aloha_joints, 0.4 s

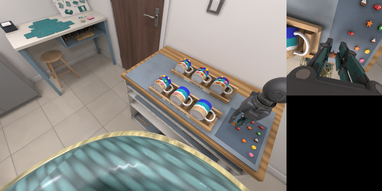R joints 104 60 74 130 92 81 -98, 565 -223 911, 1 1 -100, -23 -97 -1, 19. Torso joints 600. Base. Camera 114 38 1440, 52 31 -80, 52 -86 0
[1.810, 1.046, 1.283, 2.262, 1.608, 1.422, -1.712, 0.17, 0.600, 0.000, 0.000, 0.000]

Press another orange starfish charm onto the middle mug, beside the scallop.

[1.816, 0.926, 1.363, 2.256, 1.675, 1.342, -1.600, 0.00, 0.599, 0.000, 0.000, 0.000]
